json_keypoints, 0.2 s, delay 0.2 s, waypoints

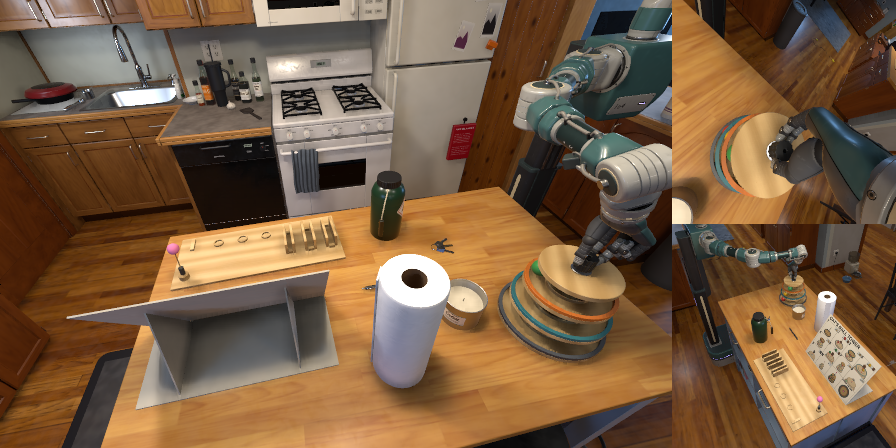R 546 -481 207, 3 -22 -98, -13 97 -22, 27, tips 15 24 124, 24 65 126, 6 67 125, -10 43 56, -22 42 51. Base. Camera 870 -1038 667, -76 12 -64, 19 98 -4
{"arm": {"points": [541.7, -454.9, 324.4, 548.8, -503.3, 212.4, 543.0, -458.1, 202.2], "thumb": [15.4, 24.4, 124.1], "index": [24.4, 65.3, 125.7], "middle": [5.8, 67.1, 125.3], "ring": [-10.0, 43.3, 55.6], "little": [-21.8, 41.6, 50.7]}, "base": [0.0, 0.0, 0.000]}

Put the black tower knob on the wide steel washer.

{"arm": {"points": [568.3, -462.3, 325.6, 537.8, -490.1, 211.8, 561.1, -468.9, 205.0], "thumb": [16.9, 39.3, 120.2], "index": [23.1, 58.0, 123.6], "middle": [5.5, 58.9, 122.3], "ring": [-10.4, 42.7, 55.7], "little": [-21.4, 41.6, 50.7]}, "base": [-0.4, -0.1, 0.000]}
